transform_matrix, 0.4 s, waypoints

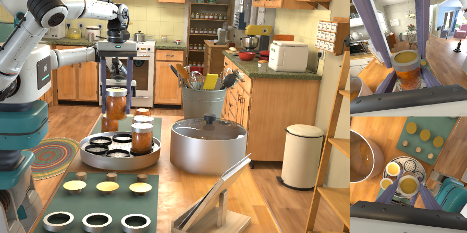R 406 -84 263, 0 0 -100, -97 -23 0, 73. L 406 -105 200, 0 -94 -34, -100 0 0, 71. Camera 496 -1515 561, 8 96 -26, 100 -7 5
right matrix: 0.229 -0.973 0.001 0.406 -0.973 -0.229 -0.002 -0.084 0.002 0.000 -1.000 0.263; gripper: 0.073
left matrix: 0.005 -1.000 0.001 0.406 -0.342 -0.003 -0.940 -0.105 0.940 0.005 -0.342 0.200; gripper: 0.071

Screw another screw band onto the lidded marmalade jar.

right matrix: -0.184 -0.983 -0.001 0.406 -0.983 0.184 -0.002 -0.084 0.002 0.000 -1.000 0.262; gripper: 0.087
left matrix: 0.004 -1.000 0.008 0.406 -0.342 -0.009 -0.940 -0.104 0.940 0.001 -0.342 0.201; gripper: 0.061
